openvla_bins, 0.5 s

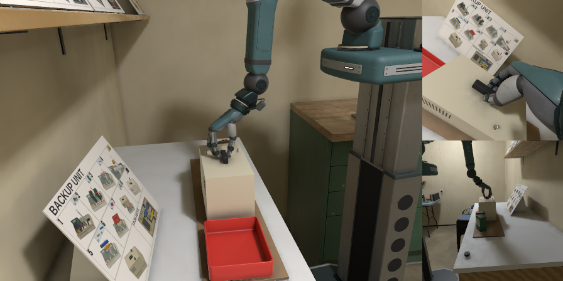R 38 39 1048, 6 98 18, -99 8 -9, 13, tips 15 32 125, 21 60 127, 4 61 126. Camera 587, -5 -94 -35

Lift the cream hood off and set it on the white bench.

127 116 124 128 128 128 0 130 143 122 128 116 123 128 126 125
